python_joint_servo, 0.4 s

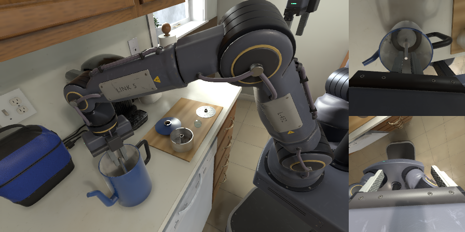R joints -53 -3 -7 94 -14 103 45, 268 -115 345, 0 0 -100, 0 -100 0, 110. L joints 41 18 -1 73 -15 76 -40, 372 571 163, 0 0 -100, 0 -100 0, 17. Torso joints 547. Base. Camera 2 613 549, 65 -44 -62, -62 -77 -11
right.servo_j([-0.931, -0.047, -0.127, 1.638, -0.253, 1.802, 0.778])
right.gripper.move(0.110)
left.servo_j([0.714, 0.309, -0.018, 1.278, -0.263, 1.318, -0.694])
left.gripper.move(0.017)
torso.move(0.547)
base.move(0.000, 0.000, 0.000)

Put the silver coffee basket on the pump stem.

left.servo_j([0.585, 0.196, 0.018, 1.345, -0.304, 1.409, -0.546])
left.gripper.move(0.038)
